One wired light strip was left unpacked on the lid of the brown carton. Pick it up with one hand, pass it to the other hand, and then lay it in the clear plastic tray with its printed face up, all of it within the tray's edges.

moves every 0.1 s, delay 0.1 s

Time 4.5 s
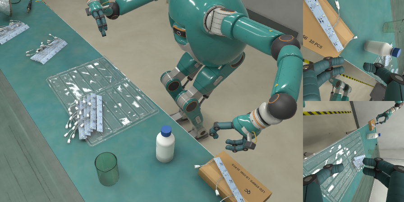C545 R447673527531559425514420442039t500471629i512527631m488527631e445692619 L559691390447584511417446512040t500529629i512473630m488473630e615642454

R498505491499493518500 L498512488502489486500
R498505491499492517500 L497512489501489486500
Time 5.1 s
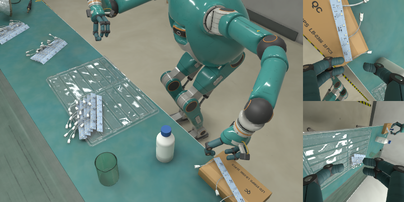C545 R446677521519568430554433449039t500471629i512527631m488527631e444687616 L559699383476597505404476487040t500529629i512473630m488473630e601640449

R500503492501492514500 L498511497498490487500
R500503494501493512500 L499509498498492490500
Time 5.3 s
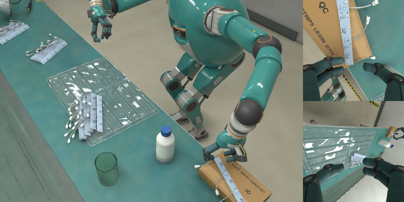C545 R445677519515571431565440453039t500471629i512527631m488527631e443686614 L559702382487599503403488479040t500529629i512473630m488473630e597640448

R500502496501495509500 L499507499499494492500
R500501497500497506500 L499505500499496494500
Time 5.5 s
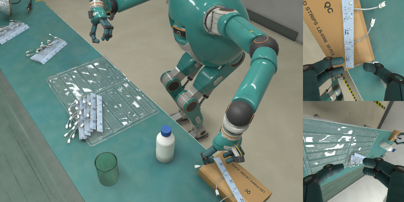C545 R445678518512573433573447456039t500471629i512527631m488527631e443684613 L559704381494600501404495473040t500529629i512473630m488473630e594639448

R500501498500498503500 L500503500
hold
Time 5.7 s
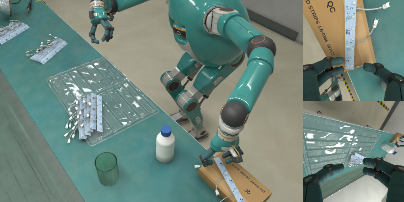C545 R445678517510574433576451458039t500471629i512527631m488527631e443684613 L559705381499600500405499469040t500529629i512473630m488473630e592639448

L500500500500500500500
hold
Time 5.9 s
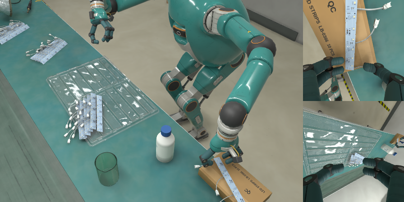C545 R445678517510574433577452458039t500471629i512527631m488527631e443683613 L559705381500600500405500469040t500529629i512473630m488473630e592640448

hold
L501500500
L503500499t500497500i500502500m500502500
L504501499i500503500m500503500
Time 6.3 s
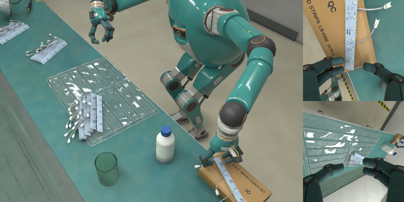C545 R445678517510574433577452458039t500471629i512527631m488527631e443683613 L559705381500600500405500469040t500529629i512473630m488473630e592640448

L504501499t500499500i500501500m500501500
L504501498t500498499i500502499m500502499
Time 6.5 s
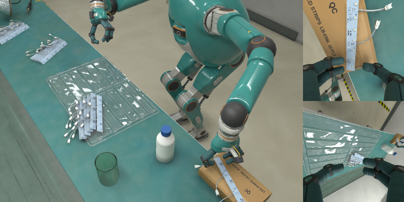C545 R445678517510574433577452458039t500471629i512527631m488527631e443683613 L560705381500600500405500469037t500527629i512474630m488474630e593640448

L505501498t500501500i500500501m500500501
L504502499t500499500i500502500m500502500
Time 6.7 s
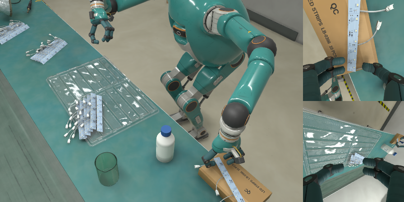C545 R445678517510574433577452458039t500471629i512527631m488527631e443683613 L561705381500600500405500469035t500527629i512475630m488475630e593640448

L504503499500499500500t500498501i500502501m500502501
L502504499t500498500i500501500m500501500
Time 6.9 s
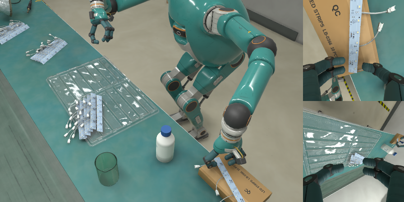C545 R445678517510574433577452458039t500471629i512527631m488527631e443683613 L562706380500600500405500469035t500527629i512475631m488475631e593640448

L501504500t500498500i500501500m500501500
L500504500t500499499i500502499m500502499
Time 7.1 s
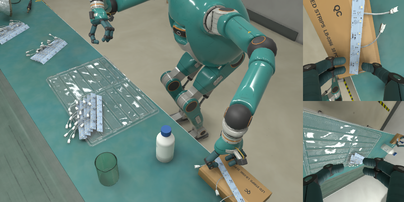C545 R445678517510574433577452458039t500471629i512527631m488527631e443683613 L563707380500600500405500468032t500525629i512476631m488476631e593640448

L500505500t500501500i500501500m500501500
L499505500t500500501
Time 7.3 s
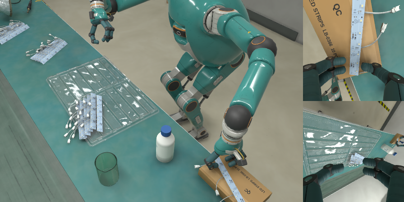C545 R445678517510574433577452458039t500471629i512527631m488527631e443683613 L563707380500600500405500468032t500525629i512476631m488476631e593640448

L500505500
L500504500t500499500
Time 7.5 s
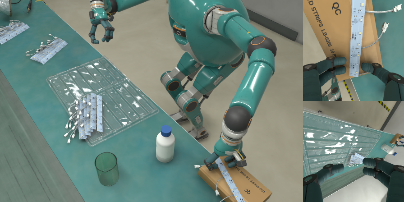C545 R445678517510574433577452458039t500471629i512527631m488527631e443683613 L563709380500600500405500468031t500525629i512477630m488477630e593640448

L500504500
L500500500
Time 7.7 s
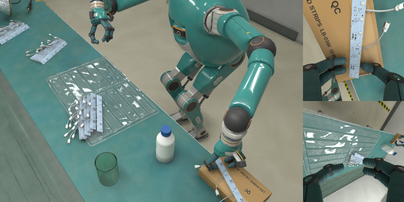C545 R445678517510574433577452458039t500471629i512527631m488527631e443683613 L563709380500600500405500468031t500525630i512477630m488477630e593640447

Li500499501m500499501
hold
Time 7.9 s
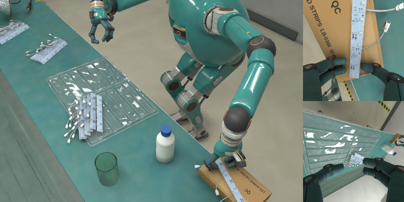C545 R445678517510574433577452458039t500471629i512527631m488527631e443683613 L563709380500600500405500468030t500524629i512477630m488477630e593640447

hold
hold
hold
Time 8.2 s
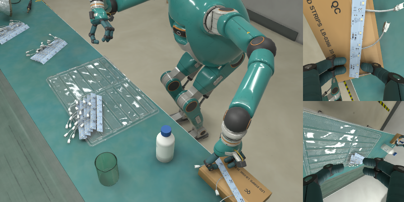C545 R445678517510574433577452458039t500471629i512527631m488527631e443683613 L563709380500600500405500468030t500524629i512477631m488477631e593640447

Lt500494500i500506500m500506500
hold
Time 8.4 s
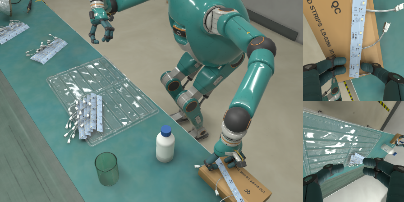C545 R445678517510574433577452458039t500471629i512527631m488527631e443683613 L563709380500600500405500468030t500524629i512477631m488477631e593640447

Lt500498499i500502499m500502499
Lt500498499i500502499m500502499
